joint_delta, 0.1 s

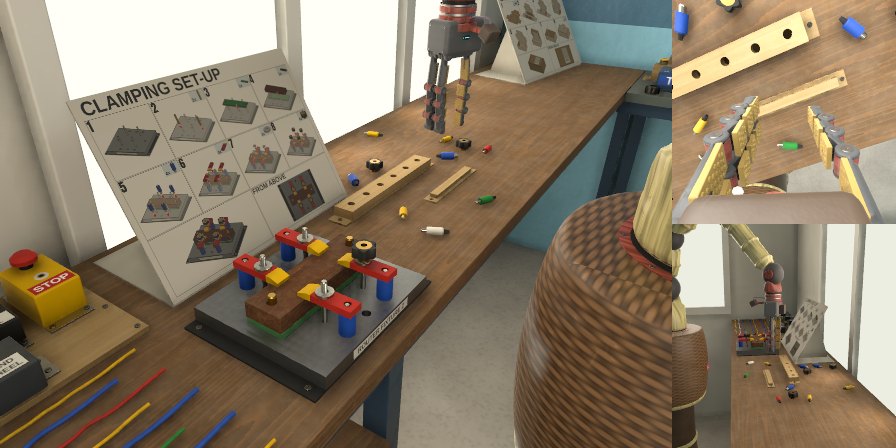R joints 28 12 31 94 0 42 -15, 514 -252 138, 0 0 -100, -23 -97 0, 50. Torso joints 263. Base. Camera 7 630 460, 59 -65 -49, -75 -67 -1

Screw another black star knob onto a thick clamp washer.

R543560478430496529392500 B500500500
